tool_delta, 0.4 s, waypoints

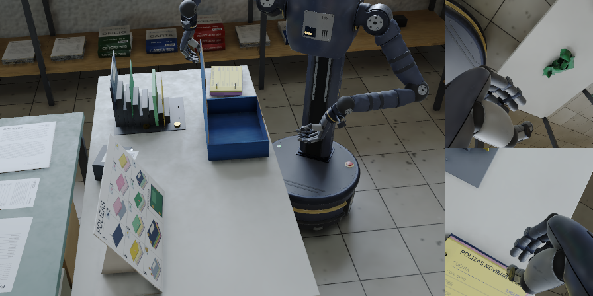R -123 1119 2053, 61 79 -9, -79 61 -1, 11, tips 15 34 123, 21 60 125, 4 60 125, -13 62 121, -27 63 109. L 301 1309 1736, -97 21 9, -21 -98 2, 24, tips 15 -28 124, 21 -66 125, 4 -66 125, -12 -67 122, -28 -69 109. Base. Camera 2046, -1 62 78, 100 2 0

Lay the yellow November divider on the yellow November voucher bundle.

R603505429452515492503t500498501i500501500m500501500r500500500l500500500 L500500500500500500501t500500500i500500500m500500500r500500500l500500500 B500500500
